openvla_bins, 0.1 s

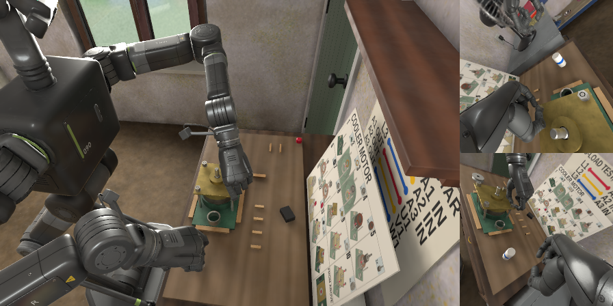R -92 221 607, 3 71 70, 89 -33 31, 9, tips 17 30 106, 18 65 108, 6 43 74, -10 40 66, -21 39 59. L 12 107 802, 16 69 71, -16 -69 71, 2, tips 22 -35 107, 18 -59 109, 6 -45 63, -10 -42 56, -22 -42 50. Base. Camera 744, -3 -71 -70

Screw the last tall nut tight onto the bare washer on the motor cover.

128 128 128 128 128 128 24 128 128 128 128 128 128 128 128 128 128 128 128 128 128 128 128 128 128 128 128 128 0 128 128 128 128 128 128 128 128 128 128 128 128 128 128 128 128 128 128
